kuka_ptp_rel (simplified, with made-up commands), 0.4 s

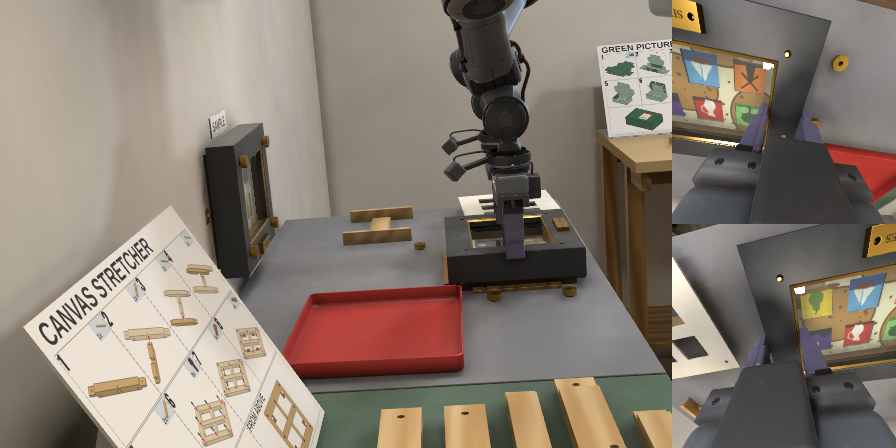R joints 73 53 -112 117 -62 -25 -30, 327 -255 945, 0 0 -100, 0 100 0, 44. L joints 81 2 -119 99 -62 -14 6, 328 -13 946, 0 0 -100, 0 100 0, 44. Torso joints 594. Base. Camera 433 1526 1349, 11 -97 -22, -99 -9 -10

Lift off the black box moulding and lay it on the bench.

R: PTP_REL {A1 4.80, A2 1.86, A3 2.00, A4 5.65, A5 -6.03, A6 3.05, A7 4.97}
R: GRIP(33.6)
L: PTP_REL {A1 4.09, A2 1.56, A3 3.75, A4 5.34, A5 -4.03, A6 2.43, A7 3.57}
L: GRIP(33.6)
